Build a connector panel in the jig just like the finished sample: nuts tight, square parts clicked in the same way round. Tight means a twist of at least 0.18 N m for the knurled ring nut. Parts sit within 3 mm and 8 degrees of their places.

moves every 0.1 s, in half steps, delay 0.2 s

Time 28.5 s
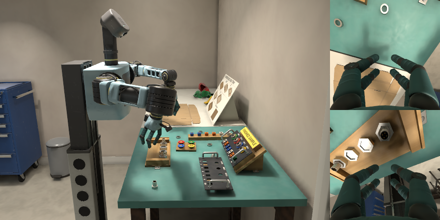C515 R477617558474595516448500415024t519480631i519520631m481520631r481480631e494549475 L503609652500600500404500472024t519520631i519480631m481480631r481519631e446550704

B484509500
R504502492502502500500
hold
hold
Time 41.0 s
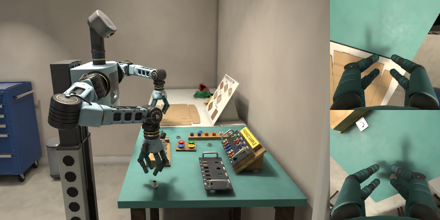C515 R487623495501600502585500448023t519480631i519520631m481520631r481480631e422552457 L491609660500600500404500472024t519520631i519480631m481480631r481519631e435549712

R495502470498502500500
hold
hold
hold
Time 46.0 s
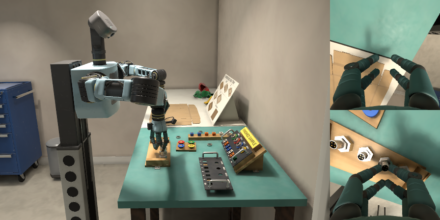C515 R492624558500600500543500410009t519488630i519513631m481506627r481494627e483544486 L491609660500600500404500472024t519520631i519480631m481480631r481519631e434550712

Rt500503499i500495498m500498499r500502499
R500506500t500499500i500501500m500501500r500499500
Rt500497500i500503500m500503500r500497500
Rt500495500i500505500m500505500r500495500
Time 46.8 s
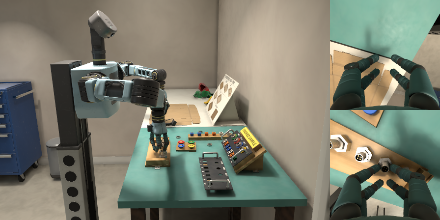C515 R492626558500600500544500410021t519482631i519519631m481512629r481488629e483545486 L491609660500600500404500472024t519520631i519480631m481480631r481519631e434550712

hold
hold
R498496498
R498492498m500501500r500499500
R498484498
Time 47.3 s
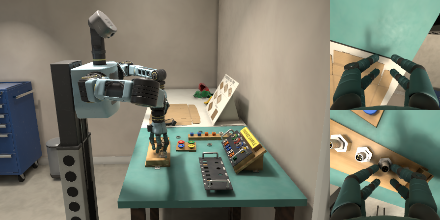C515 R492626558500600500544500410024t519480631i519520631m481519631r481481631e483545486 L491609660500600500404500472024t519520631i519480631m481480631r481519631e434550712

R498478498t500494500i500506500m500507500r500493500
R498472498500498500500t500482500i500518500m500519500r500481500
R500468496t500471500i500529500m500529500r500471500
R506470490500494500500t500464500i500537500m500537500r500463500
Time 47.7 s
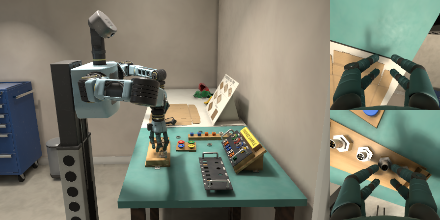C515 R492624558500600500544500410026t519479631i519521631m481521631r481479631e483544486 L491609660500600500404500472024t519520631i519480631m481480631r481519631e434550712

R517474481500490500500t500473501i500530500m500530500r500470500
R529484469498484500500t500485500i500521499m500521499r500479499
R540492460498478500500t500492499
R546498452500474500500e479492477
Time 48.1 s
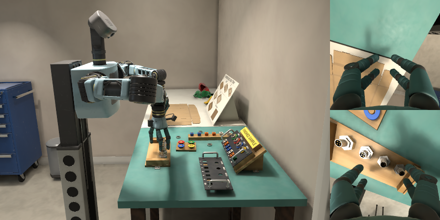C515 R493619556500600500546500411097t519442632i519556632m481556632r481444632e482542484 L491609661500600500404500472024t519520631i519480631m481480631r481519631e434550712

R550502448500472498500
R552502446500470498500
R554502444500470498500
R554502444500470500500
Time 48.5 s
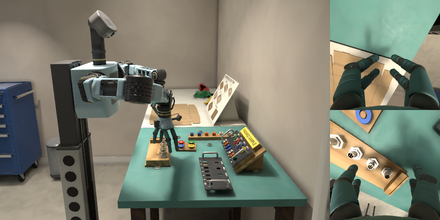C515 R500618550500600500558500418112t519434631i519566631m481566631r481434631e478541480 L491609660500600500404500472024t519520631i519480631m481480631r481519631e434549712

R554504446500470500500
R554504446498468500500
R554504448498468498500
R554502448500470498500
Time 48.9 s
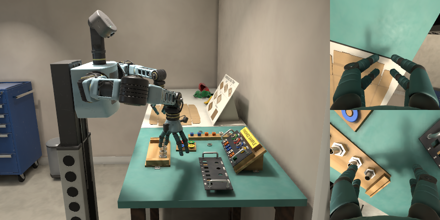C515 R509619541500600501571501429112t519434631i519566631m481566631r481434631e475541476 L491609660500600500404500472024t519520631i519480631m481480631r481519631e434549712

R554502448500470498500
R552502448500470500500
R552504448498470500500
R552504450500470498500
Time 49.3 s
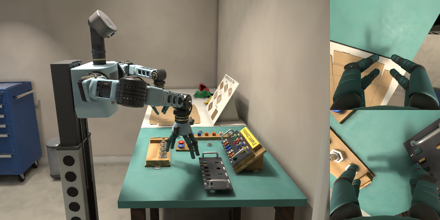C515 R519620533500600500582500443112t519434631i519566631m481566631r481434631e473542475 L491609660500600500404500472024t519520631i519480631m481480631r481519631e434549712

R552504450500468498500e504496504
R552502450500468498500e510498508
R552502450498468498500
R552502450498470498500
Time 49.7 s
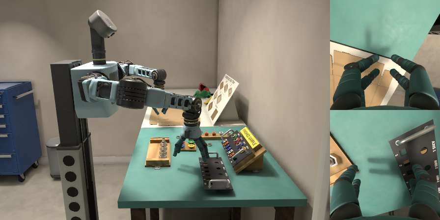C515 R527621524500600501591501458112t519434631i519566631m481566631r481434631e473543475 L491609660500600500404500472024t519520631i519480631m481480631r481519631e434549712

R550504450500470498500
R550504450500470500500
R548502452500470498500
R544502456498472498500
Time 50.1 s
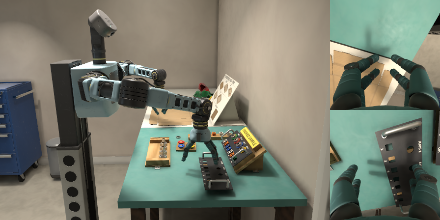C515 R536621516500600500597500475112t519434631i519566631m481566631r481434631e475544476 L491609660500600500404500472024t519520631i519480631m481480631r481519631e434549712

R538502460498476498500
R529500469498480498500
R521500479500486500500
R510500488
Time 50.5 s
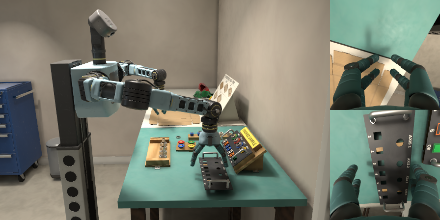C515 R544622509500600500600500491112t519434631i519566631m481566631r481434631e477545478 L491609660500600500404500472024t519520631i519480631m481480631r481519631e434549712

R504500494
hold
hold
hold
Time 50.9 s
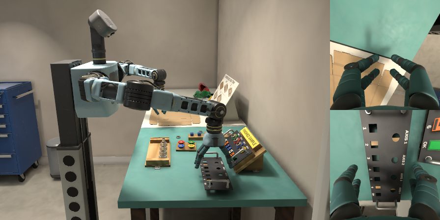C515 R547622506499600500600501497112t519434631i519566631m481566631r481434631e478546480 L491609660500600500404500472024t519520631i519480631m481480631r481519631e434549712

R500506500
R502514498500500498500
R502526498
R504532496
R502536498
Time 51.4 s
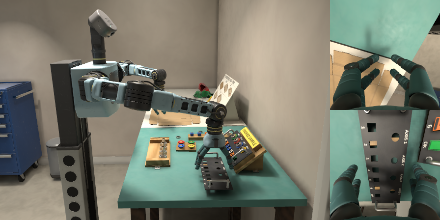C515 R548623506500600500600500497112t519434631i519566631m481566631r481434631e479546480 L491609660500600500404500472024t519520631i519480631m481480631r481519631e434549712

R500532498
R500524500
R498518500
hold
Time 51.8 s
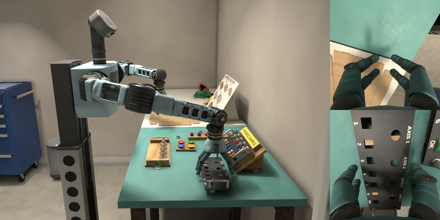C515 R548629506500600500600500497112t519434631i519566631m481566631r481434631e479549481 L491609660500600500404500472024t519520631i519480631m481480631r481519631e434549712

Rt500506500i500494500m500494500r500506500
Rt500512500i500488500m500488500r500512500
Rt500512500i500488500m500488500r500512500
Rt500504500i500497500m500497500r500503500
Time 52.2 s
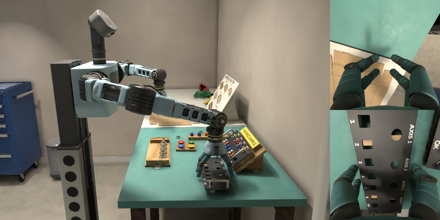C515 R548631506500600500600500497110t519437631i519563631m481563631r481437631e480550481 L491609660500600500404500472024t519520631i519480631m481480631r481519631e434549712

Rt500508503i500486504m500486504r500514504
Rt500519503i500467503m500468503r500532503
Rt500529502i500454499m500455499r500545499
R496494502m500456498
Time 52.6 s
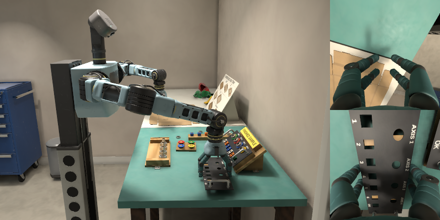C515 R548631506500600500600500497096t519444632i519556632m481556632r481444632e480550481 L491609660500600500404500472024t519520631i519480631m481480631r481519631e434549712

R492484506
R479466519e494478490
R465446535e485466483
R441434560
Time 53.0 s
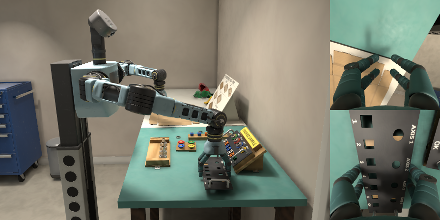C515 R548630506500600500600500497093t519445632i519555633m481555633r481445633e479550481 L491609660500600500404500472024t519520631i519480631m481480631r481519631e434549712

R423434579
R404446598500498502500
R393462612
R385478619e500480502
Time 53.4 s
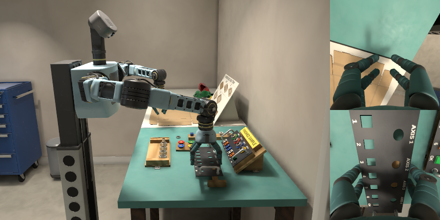C515 R539620516501600500600499497093t519445632i519555633m481555633r481445633e476544477 L491609660500600500404500472024t519520631i519480631m481480631r481519631e434550712

R381490623
R379496625
R379498625
R379500623
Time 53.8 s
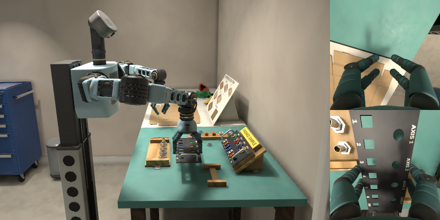C515 R521617535501600499600499498093t519445632i519555633m481555633r481445633e475541476 L491609660500600500404500472024t519520631i519480631m481480631r481519631e434549712

R383504619
R393508608e549500566
R410514590502498500500e545502566
R433520565
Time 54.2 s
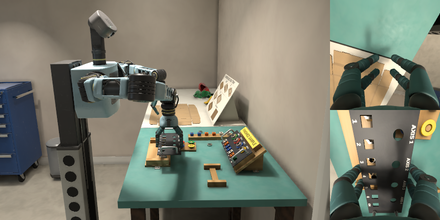C515 R502617555501600499600499498093t519445632i519555633m481555633r481445633e481540483 L491609660500600500404500472024t519520631i519480631m481480631r481519631e434549712

R454522542
R475520523
R488516509
R494512502
